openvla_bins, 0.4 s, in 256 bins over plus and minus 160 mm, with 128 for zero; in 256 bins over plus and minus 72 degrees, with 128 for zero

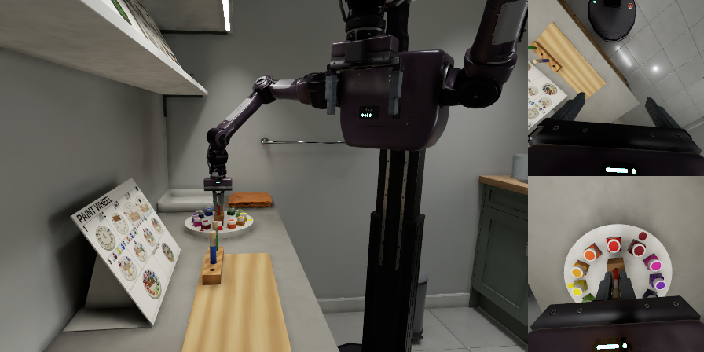R -185 127 1323, 0 98 18, -100 1 -10, 14. L 182 -128 612, -1 98 18, 78 12 -62, 110. Base. Camera 470, 1 -98 -18

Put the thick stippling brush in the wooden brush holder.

129 126 122 128 128 128 68 128 128 128 128 128 128 255 128 128 128
